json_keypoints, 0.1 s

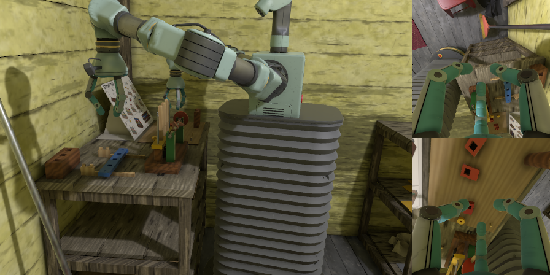R 530 -337 910, -1 0 -100, -100 -3 1, 47, tips 0 -31 147, 27 16 146, -27 16 147. L 428 478 1059, 0 0 -100, 87 50 0, 34, tips 0 25 146, 22 -13 146, -22 -13 147. Base. Camera -33 1277 1253, 23 -93 -29, -97 -25 3
{"right": {"points": [531.9, -337.1, 1030.4, 563.6, -335.7, 909.9, 497.1, -337.9, 910.8], "thumb": [0.0, -31.4, 146.8], "index": [26.9, 15.7, 146.4], "middle": [-26.9, 15.8, 146.8]}, "left": {"points": [428.4, 478.7, 1179.3, 451.9, 491.9, 1059.3, 405.0, 465.0, 1059.3], "thumb": [0.0, 24.9, 146.3], "index": [21.7, -12.5, 146.4], "middle": [-21.6, -12.7, 146.6]}, "base": [0.0, 0.0, 0.000]}

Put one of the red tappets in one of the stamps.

{"right": {"points": [573.3, -355.1, 972.6, 605.9, -349.9, 852.6, 540.4, -359.8, 852.6], "index": [27.0, 15.9, 146.4], "middle": [-27.0, 15.9, 146.7]}, "left": {"points": [428.5, 478.8, 1179.2, 452.0, 491.9, 1059.2, 405.2, 465.1, 1059.3], "thumb": [0.0, 24.4, 146.2], "index": [21.7, -12.4, 146.4], "middle": [-21.4, -13.0, 146.5]}}
